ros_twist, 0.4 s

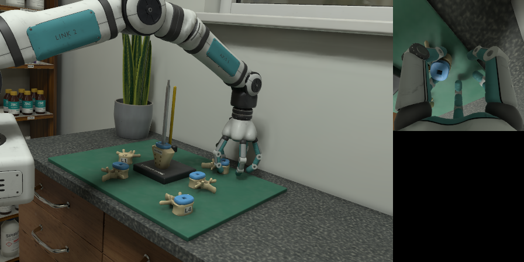R 755 126 34, 1 0 -100, 22 -98 0, 71, tips 0 -50 146, 39 -13 145, 24 33 145, -24 33 145, -50 -11 147. Base. Camera 87 -687 391, 52 82 -24, 85 -51 10

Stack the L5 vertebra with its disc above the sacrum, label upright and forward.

twist: {linear: {x: 0.000, y: 0.001, z: 0.021}, angular: {x: 0.00, y: 0.00, z: 0.02}}
gripper: {position: 0.068}
thumb: {thumb_x: 0.000, thumb_y: 0.000, thumb_z: 0.000}
index: {index_x: 0.000, index_y: 0.000, index_z: 0.000}
middle: {middle_x: 0.000, middle_y: 0.000, middle_z: 0.000}
ring: {ring_x: 0.000, ring_y: 0.000, ring_z: 0.000}
little: {little_x: 0.000, little_y: 0.000, little_z: 0.000}
cmd_vel: {linear: {x: 0.000, y: 0.000}, angular: {z: 0.000}}
